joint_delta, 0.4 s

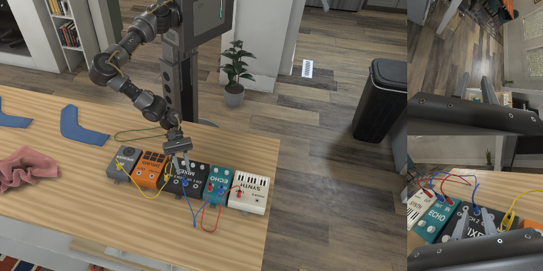R joints 78 75 -114 105 -6 -50 -65, 566 -578 94, 74 -38 -55, -45 -89 0, 28. L joints 16 117 -12 126 -32 2 -12, 485 468 388, 75 -19 -64, 30 -76 58, 28. Torso joints 785. Base. Camera 1156 -1055 1058, -50 49 -71, 70 71 0

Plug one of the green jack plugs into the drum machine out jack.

R580604592617223594807500 L499500501500500500500500
